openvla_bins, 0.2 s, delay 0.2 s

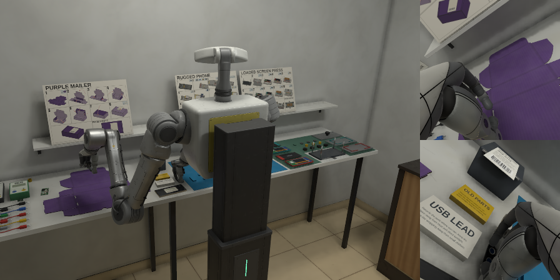R -170 218 1935, -2 93 36, -47 -32 82, 16, tips 16 28 123, 18 73 123, 7 47 73, -11 44 65. L -548 147 1673, -2 94 35, 65 28 -70, 4, tips 17 -36 122, 19 -66 124, 7 -47 81, -11 -43 71. Base. Camera 896, 2 -93 -35

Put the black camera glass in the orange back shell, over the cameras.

144 112 128 128 128 128 1 128 128 128 128 128 128 128 129 127 128 128 127 128 128 128 128 128 128 11 128 128 128 128 128 128 128 128 128 128 128 128 128 128 128
